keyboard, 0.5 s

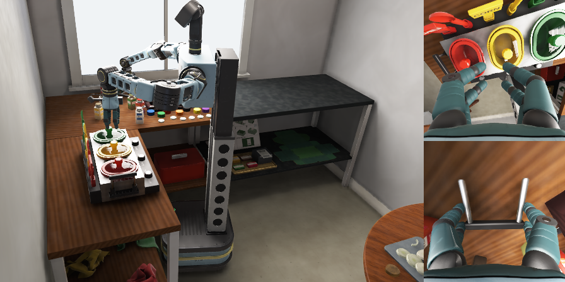R -506 977 2301, -1 100 -2, 94 0 -34, 94, tips 18 -55 133, 19 55 133, -19 62 132, -19 -62 131. L -381 738 1407, 0 100 0, -11 0 99, 26, tips 19 21 131, 19 -21 131, -19 -21 131, -19 21 131. Base. Camera 1013, 3 49 87, 100 -6 0

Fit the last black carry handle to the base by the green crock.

R> d1 r114 s1 k4 q3 j1 x15 L> x1
